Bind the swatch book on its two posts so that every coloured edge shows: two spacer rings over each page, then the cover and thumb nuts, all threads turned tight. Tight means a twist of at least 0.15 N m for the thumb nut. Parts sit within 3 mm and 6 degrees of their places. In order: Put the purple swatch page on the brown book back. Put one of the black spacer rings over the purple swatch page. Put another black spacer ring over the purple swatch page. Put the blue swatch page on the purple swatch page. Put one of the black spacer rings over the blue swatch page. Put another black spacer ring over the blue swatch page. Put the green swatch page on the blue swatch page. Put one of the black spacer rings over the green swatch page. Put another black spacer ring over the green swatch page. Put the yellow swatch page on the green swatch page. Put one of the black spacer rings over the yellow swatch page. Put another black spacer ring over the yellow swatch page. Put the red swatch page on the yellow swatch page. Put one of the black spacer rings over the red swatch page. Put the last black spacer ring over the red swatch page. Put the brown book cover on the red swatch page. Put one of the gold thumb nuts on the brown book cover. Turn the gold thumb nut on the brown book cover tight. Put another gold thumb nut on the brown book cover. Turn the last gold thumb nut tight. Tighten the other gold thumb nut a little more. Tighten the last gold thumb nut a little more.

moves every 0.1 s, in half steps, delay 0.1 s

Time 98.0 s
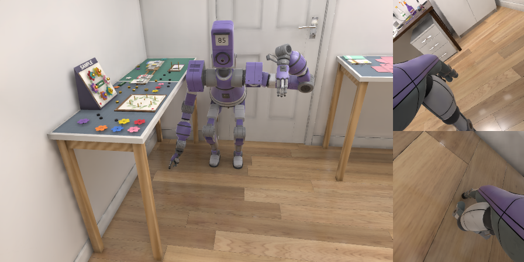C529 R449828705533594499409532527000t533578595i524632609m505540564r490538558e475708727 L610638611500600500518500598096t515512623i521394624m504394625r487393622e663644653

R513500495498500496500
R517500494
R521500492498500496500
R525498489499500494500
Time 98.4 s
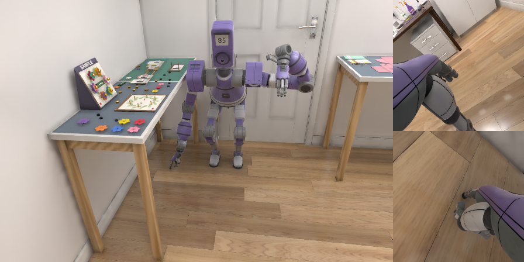C529 R452828704534594498410533527000t533578595i524632609m505540564r490538558e476708728 L610638611500600500518500598096t515512623i521394624m504394625r487393622e663644653

R529498489499500494500
R529498487499500494500
R527498489499500494500
R527498487499500494500
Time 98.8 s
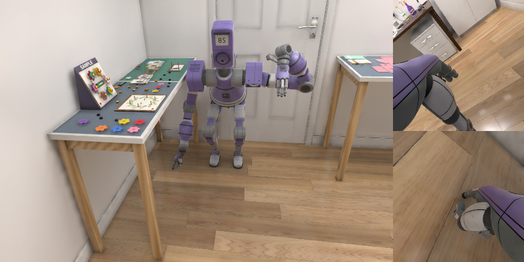C529 R457827702537593498411536527000t533578595i524632609m505540564r490538558e478708729 L610638611500600500518500598096t515512623i521394624m504394625r487393622e663644653

R527498489499500494500
R527498489499500494500
R529498491499500494500
R527498489499500494500
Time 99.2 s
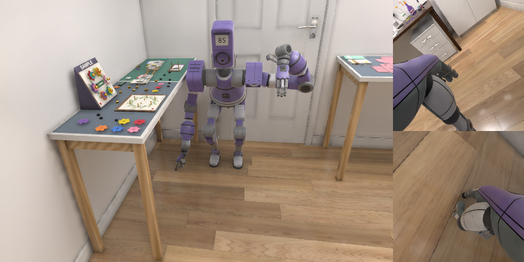C529 R463826699540591497412540527000t533578595i524632609m505540564r490538558e480708730 L610638611500600500518500598096t515512623i521394624m504394625r487393622e663644653

R527498489499500494500
R525498489499500494500
R525498491499500494500
R523500490e500500500
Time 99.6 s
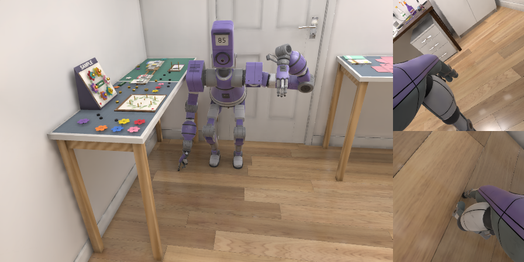C529 R469826697543590496414543526000t533578595i524632609m505540564r490538558e482708730 L610638611500600500518500598096t515512623i521394624m504394625r487393622e663644653

R519500492498500496500
R515500493
R511500495498500496500
hold
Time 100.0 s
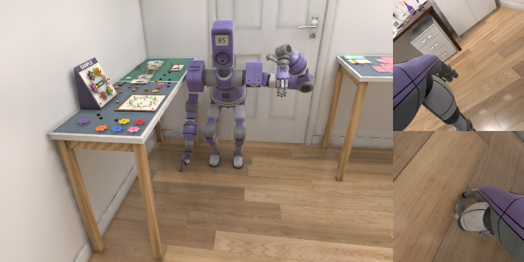C529 R472825695545589495414545526000t533578595i524633609m505540564r490538558e482708731 L610638611500600500518500598096t515512623i521394624m504394625r487393622e663644653

hold
hold
R496488502
R492476503500498502500
